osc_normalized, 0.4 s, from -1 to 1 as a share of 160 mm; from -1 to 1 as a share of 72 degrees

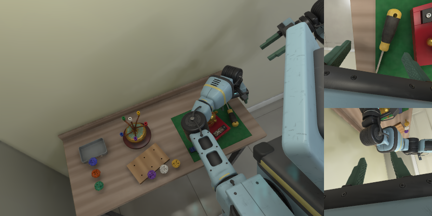R 508 -129 1181, 14 74 -66, -98 18 -1, 52. L 502 -58 859, -22 -15 -96, 19 96 -20, 110. Base. Camera 86 445 1769, 51 -15 -84, -38 -92 -7

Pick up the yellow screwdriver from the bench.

[0.000, 0.000, 0.000, 0.000, 0.000, 0.000, 0.05, 0.047, 0.038, -0.040, 0.119, -0.064, -0.026, -1.00, 0.000, 0.000, 0.000]
